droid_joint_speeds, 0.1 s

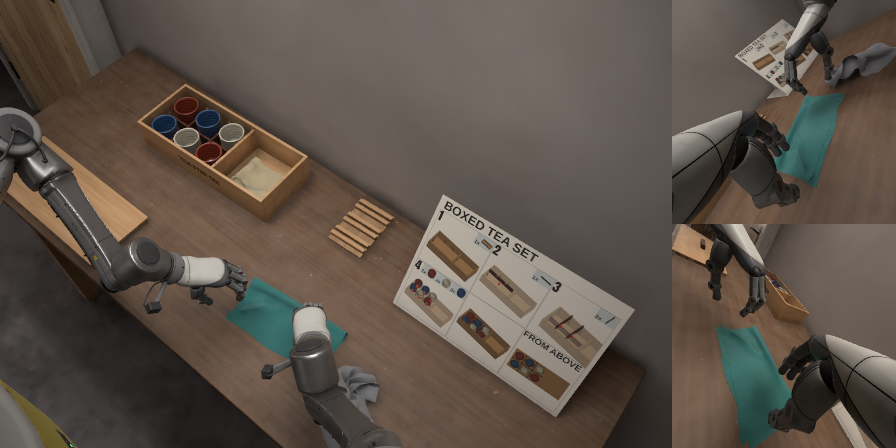R joints 90 65 -124 119 -2 -18 98, 576 -139 85, 9 9 -99, 68 72 13, 53, tips 13 16 134, 25 85 135, 7 86 135, -11 86 131. L joints 82 57 -112 132 11 -51 97, 528 67 83, 10 -6 -99, -82 56 -11, 50, tips 13 -18 134, 25 -84 135, 7 -85 136, -11 -85 132. Torso joints 698. Base. Camera 230 -558 1300, 41 38 -83, 66 -75 -2

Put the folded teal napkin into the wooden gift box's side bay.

[0.10, -0.17, -0.03, -0.38, 0.01, 0.67, -0.30, 0.47, 0.002, -0.010, -0.005, 0.000, 0.000, 0.000, 0.000, 0.000, 0.000, 0.000, 0.000, 0.000, 0.17, -0.06, -0.08, -0.16, 0.17, 0.48, -0.40, 0.49, -0.008, 0.011, -0.005, 0.000, -0.012, 0.000, 0.000, -0.009, 0.000, 0.000, -0.012, 0.000, 0.000, 0.000, 0.000, 0.00]
